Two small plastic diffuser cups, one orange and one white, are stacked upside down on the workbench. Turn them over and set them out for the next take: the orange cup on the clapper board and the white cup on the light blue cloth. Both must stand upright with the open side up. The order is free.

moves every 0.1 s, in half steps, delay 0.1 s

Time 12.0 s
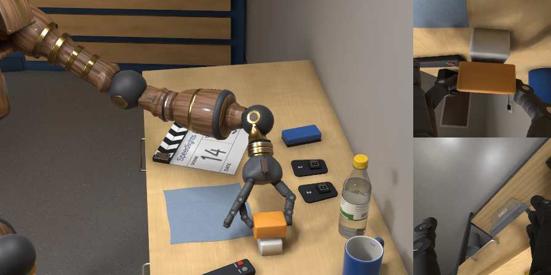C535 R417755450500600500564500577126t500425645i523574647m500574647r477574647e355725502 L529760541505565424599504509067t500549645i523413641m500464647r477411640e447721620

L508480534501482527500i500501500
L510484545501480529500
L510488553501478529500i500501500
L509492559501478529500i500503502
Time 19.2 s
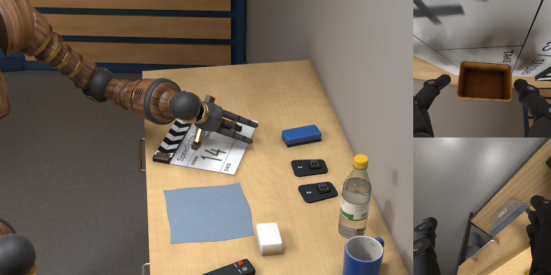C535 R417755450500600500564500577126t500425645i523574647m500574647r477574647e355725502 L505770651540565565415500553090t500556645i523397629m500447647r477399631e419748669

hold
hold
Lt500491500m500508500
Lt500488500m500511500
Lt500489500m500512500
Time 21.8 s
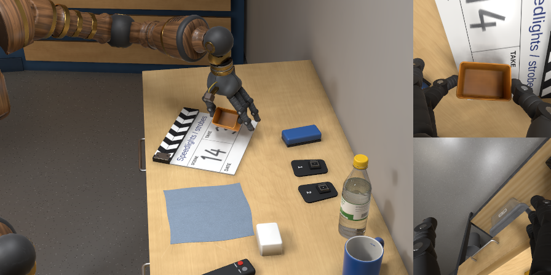C535 R417755450500600500564500577126t500425645i523574647m500574647r477574647e355725502 L509759644505600497414506551067t500547645i523417643m500461647r477422645e435714693

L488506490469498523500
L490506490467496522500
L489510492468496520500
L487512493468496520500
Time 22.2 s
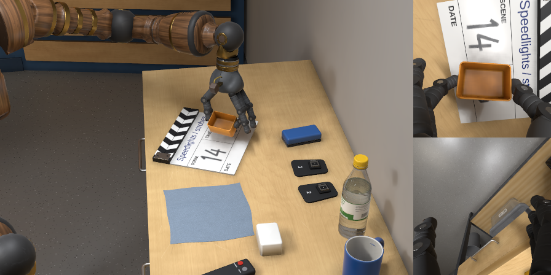C535 R417755450500600500564500577126t500425645i523574647m500574647r477574647e355725502 L506760641489596473412503547067t500547645i523418644m500461647r477422645e436713694

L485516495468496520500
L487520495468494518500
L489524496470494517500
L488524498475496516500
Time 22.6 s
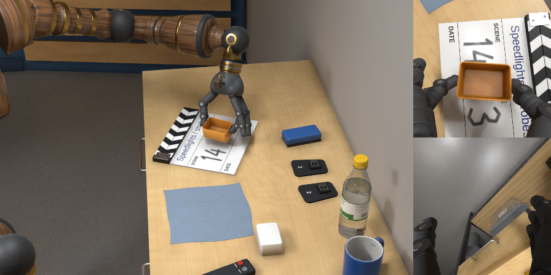C535 R417755450500600500564500577126t500425645i523574647m500574647r477574647e355725502 L503764639477584451410501543067t500547645i523418644m500461647r477422645e435715694

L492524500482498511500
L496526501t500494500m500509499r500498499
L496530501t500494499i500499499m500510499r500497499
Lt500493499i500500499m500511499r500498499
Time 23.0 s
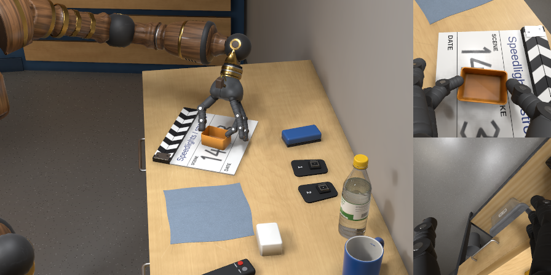C535 R416755450500600500564500577126t500425645i523574647m500574647r477574647e355725502 L502766639474576440409502542060t500544645i523418644m500466645r477421644e434717692

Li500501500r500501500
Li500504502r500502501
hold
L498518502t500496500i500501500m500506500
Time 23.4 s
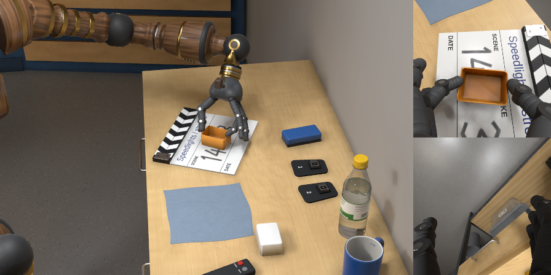C535 R416755450500600500564500577126t500425645i523574647m500574647r477574647e355725502 L502766639475576440409503542061t500545645i523420644m500466644r477421644e434716693

L500500502t500499500i500498499m500500501r500499500
L500478500t500502500m500499500
L501452496501498504500t500503500i500498499m500497500
L509442473500494502500t500508500i500493496m500489500r500494496
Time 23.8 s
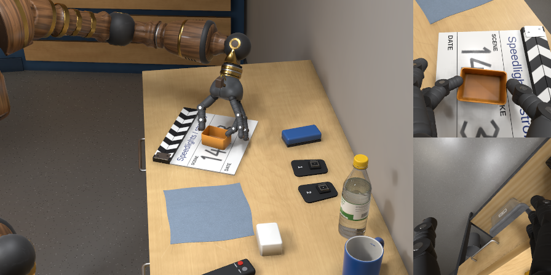C535 R418755451500600500564500577126t500425645i523574647m500574647r477574647e355725502 L502763639473576441409500542061t500544644i523419644m500465645r477420645e435714695

L522454437497486504500t500512500i500487492m500484501r500487493
L531474410495482505500t500507500i500484490m500486501r500484490
L536488399493482503500i500486491r500487491
L536494397494482501500i500491493r500495496
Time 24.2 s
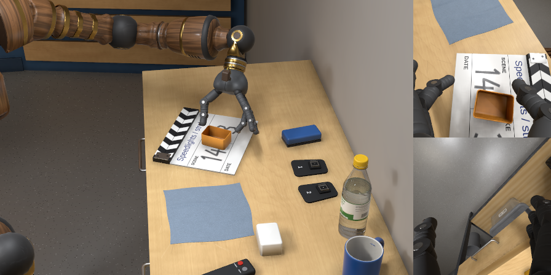C535 R417755450500600500564500577126t500425645i523574647m500574647r477574647e355725502 L507755624478574436405499532086t500554645i523405635m500450646r477406637e439720683

L532494398494482501500r500495496
L530494398494482501500i500497497
L530498398494482499500i500497498r500495496
L530502398494484499500
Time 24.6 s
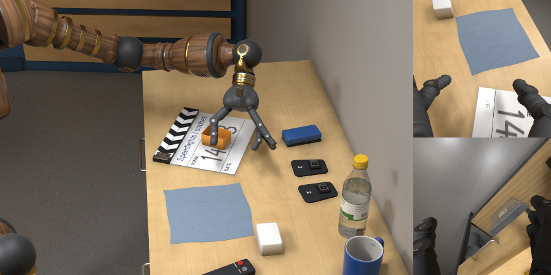C535 R417755450500600500564500577126t500425645i523574647m500574647r477574647e355725502 L515754601486571431402499519088t500554645i523401633m500448646r477404635e443726666

L530502398496484499500i500497497r500496497
L528502395496484499500r500496496
L526502395494484499500
L526502397494482499500r500496496
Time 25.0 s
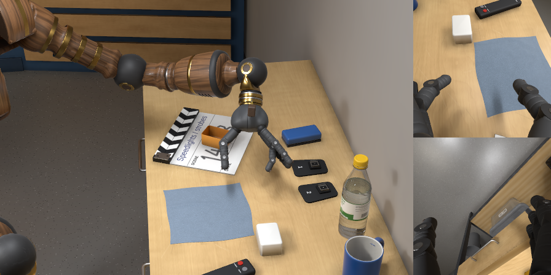C535 R417755450500600500564500577126t500425645i523574647m500574647r477574647e355725502 L521754577494568427400499508088t500554645i523398630m500448646r477401632e445728647

L528504397496482499500r500496496
L526506397496482499500r500496496
L525508399496482497500
L523508411498482498500
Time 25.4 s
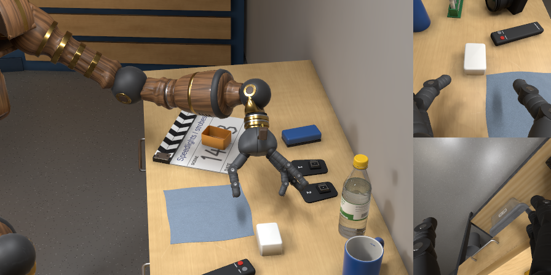C535 R417755450500600500564500577126t500425645i523574647m500574647r477574647e355725502 L527756554503565424400499495088t500554645i523398629m500448646r477401633e446726628

L518508428498486498500
L511506453498490498500r500496496
L506502481
hold
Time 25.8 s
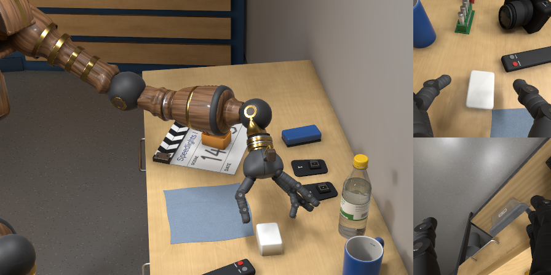C535 R417755450500600500564500577126t500425645i523574647m500574647r477574647e355725502 L530757540511564424401500486088t500554645i523398629m500448646r477402633e446722619

Lr500496496
hold
hold
L500528502500504500500t500495500m500505500
